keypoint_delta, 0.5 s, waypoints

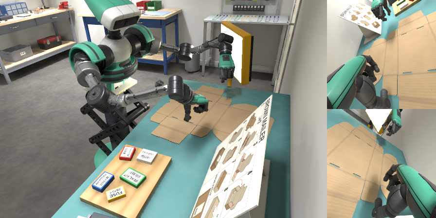R 101 522 780, 9 99 7, 68 -11 72, 29, tips 16 17 107, 16 77 108, 6 44 74, -10 41 66, -21 39 60. L 274 516 1081, -3 100 -8, 10 8 99, 29, tips 16 -17 107, 16 -77 107, 6 -44 75, -10 -40 66, -21 -39 59. Base. Camera 616, -3 53 85, 100 5 0

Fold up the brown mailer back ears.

R514520490501500499499500501t499500500i500500500m500500500r500500500l500500500 L534532494513502496479498496t500500500i500500500m500500500r500500500l500500500 B500500500
